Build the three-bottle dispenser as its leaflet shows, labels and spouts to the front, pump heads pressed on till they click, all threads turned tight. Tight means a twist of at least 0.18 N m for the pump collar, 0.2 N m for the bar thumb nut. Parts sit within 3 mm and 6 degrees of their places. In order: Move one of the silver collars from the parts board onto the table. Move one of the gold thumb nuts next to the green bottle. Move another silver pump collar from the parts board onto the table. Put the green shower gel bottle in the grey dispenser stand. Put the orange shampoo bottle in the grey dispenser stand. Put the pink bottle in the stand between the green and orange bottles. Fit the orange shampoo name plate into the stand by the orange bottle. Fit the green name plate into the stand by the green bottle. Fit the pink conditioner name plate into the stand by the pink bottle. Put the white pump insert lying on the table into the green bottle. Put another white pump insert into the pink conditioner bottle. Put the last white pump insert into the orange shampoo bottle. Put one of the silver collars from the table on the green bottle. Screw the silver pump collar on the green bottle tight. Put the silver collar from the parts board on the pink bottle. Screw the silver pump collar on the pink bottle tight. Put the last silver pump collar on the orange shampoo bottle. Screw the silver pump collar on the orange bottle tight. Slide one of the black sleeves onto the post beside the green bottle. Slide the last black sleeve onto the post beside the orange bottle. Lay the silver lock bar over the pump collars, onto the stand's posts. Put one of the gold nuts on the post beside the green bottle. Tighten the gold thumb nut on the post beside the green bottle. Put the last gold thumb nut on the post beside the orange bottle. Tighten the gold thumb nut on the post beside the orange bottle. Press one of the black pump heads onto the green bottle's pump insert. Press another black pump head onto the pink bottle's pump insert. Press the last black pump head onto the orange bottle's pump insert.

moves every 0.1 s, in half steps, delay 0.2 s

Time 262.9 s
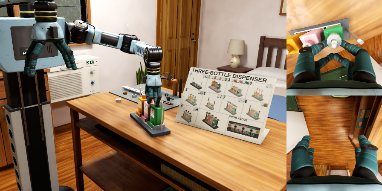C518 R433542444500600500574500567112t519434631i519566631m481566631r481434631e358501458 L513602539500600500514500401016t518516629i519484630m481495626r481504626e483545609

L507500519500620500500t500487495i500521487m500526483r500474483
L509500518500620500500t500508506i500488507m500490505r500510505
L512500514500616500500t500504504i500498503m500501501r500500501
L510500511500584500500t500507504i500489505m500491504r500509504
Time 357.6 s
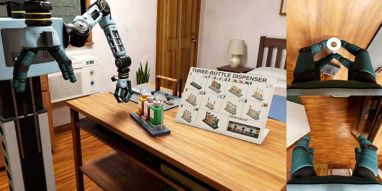C518 R440543409500600500574500567112t519434631i519566631m481566631r481434631e365501424 L474623605500600501562499579025t518519630i519479631m481495626r481506626e441501623

hold
hold
hold
hold
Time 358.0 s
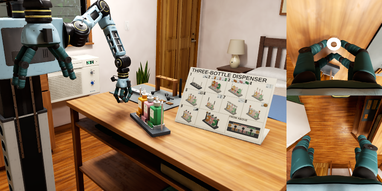C518 R440542412500600500574500567112t519434631i519566631m481566631r481434631e366501425 L474623606500600500562500579025t518519630i519479631m481495626r481506626e441501623

hold
hold
hold
hold
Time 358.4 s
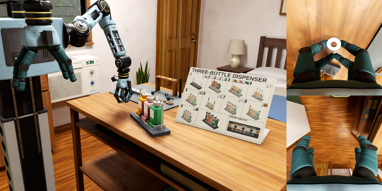C518 R440542410500600500574500567112t519434631i519566631m481566631r481434631e366501425 L474623605500600500562499579025t518519630i519479631m481495626r481506626e441501623

hold
hold
L512470498500490500500
L529440494500480500500
